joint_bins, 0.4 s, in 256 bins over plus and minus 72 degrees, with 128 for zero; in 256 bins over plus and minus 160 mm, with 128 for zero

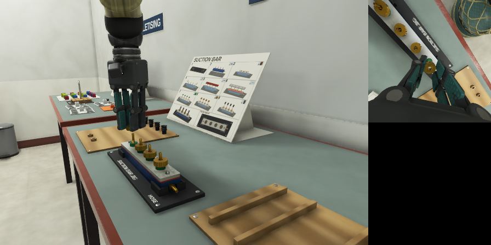R joints 127 33 44 115 -68 -59 35, 658 -128 882, -1 -1 -100, -47 88 0, 24. Torso joints 553. Camera 422 -679 1019, 57 79 -24, 81 -59 -2

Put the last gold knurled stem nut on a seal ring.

128 128 128 128 128 128 128 1 128
